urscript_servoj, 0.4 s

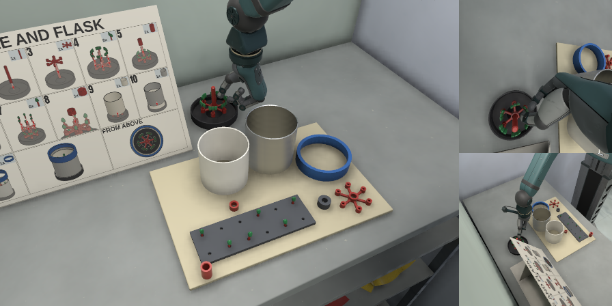R joints -10 73 62 43 149, 710 117 54, 49 40 -78, -58 -52 -63, 5, tips 21 20 124, 20 41 116, 6 40 63. Torso joints 817. Base. Camera 131 447 573, 61 -34 -72, -50 -87 -1
servoj([-0.1704, 1.2794, 1.0756, 0.7446, 2.5966])
rq_move(241)
set_thumb([0.021, 0.020, 0.124])
set_index([0.020, 0.041, 0.116])
set_middle([0.006, 0.040, 0.063])
set_torso([0.817])
set_base([0.000, 0.000, 0.0000])

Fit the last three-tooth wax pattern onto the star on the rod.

servoj([-0.1696, 1.1668, 1.1432, 0.7917, 2.5956])
rq_move(240)
set_index([0.020, 0.041, 0.115])
set_middle([0.006, 0.040, 0.064])
set_base([0.000, 0.000, 0.0005])
